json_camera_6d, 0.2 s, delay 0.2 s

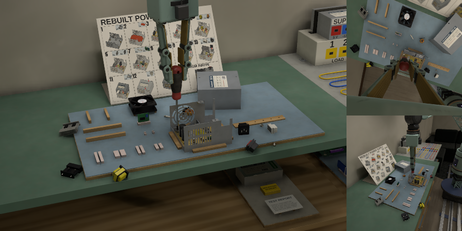R 6 -122 1536, 4 90 44, 88 -24 41, 30. Base. Camera 816, -3 -89 -46
{"arm": {"position": [0.006, -0.122, 1.536], "rotation": [-0.473, -0.368, 0.800, 0.880, -0.241, 0.410], "gripper": 0.030}, "base": [0.000, 0.000, 0.000]}

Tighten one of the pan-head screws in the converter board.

{"arm": {"position": [0.004, -0.122, 1.535], "rotation": [-0.918, -0.129, 0.374, 0.392, -0.431, 0.813], "gripper": 0.021}, "base": [0.000, 0.000, 0.000]}
